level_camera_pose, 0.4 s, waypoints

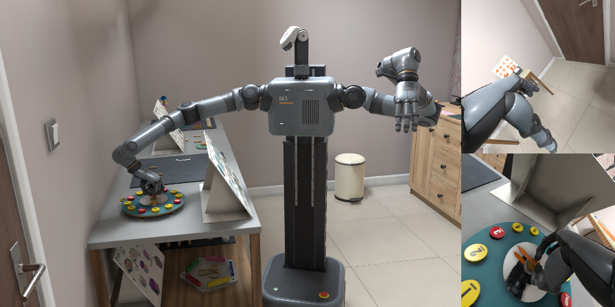R -362 684 1623, -1 100 0, 100 1 -9, 1, tips 17 33 108, 25 56 110, 6 45 64, -14 43 56. L 537 345 1322, 0 100 0, 28 0 96, 96, tips 17 13 122, 29 -106 123, 6 -107 125, -18 -107 121. Base. Camera 736, -2 30 95, 100 5 0
R409671656499600500600501491001t500500500i500500500m500500500r500500500 L634586581500600500528500596096t500500500i500500500m500500500r500500500 B500500500

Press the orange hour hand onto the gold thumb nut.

R410671656499600500600501496000t506525485i498477481r500500501
